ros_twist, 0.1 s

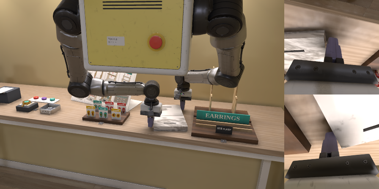R 567 -115 5, 0 -3 -100, 3 100 -3, 0. L 309 19 7, 0 1 -100, 2 100 1, 0. Base. Camera -703 -172 508, 92 21 -32, 23 -97 0

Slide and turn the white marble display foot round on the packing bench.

right_twist: {linear: {x: 0.005, y: 0.018, z: 0.000}, angular: {x: 0.00, y: 0.00, z: 0.00}}
right_gripper: {position: 0.000}
left_twist: {linear: {x: -0.004, y: -0.002, z: -0.001}, angular: {x: 0.00, y: 0.00, z: 0.00}}
left_gripper: {position: 0.000}
cmd_vel: {linear: {x: 0.000, y: 0.000}, angular: {z: 0.00}}
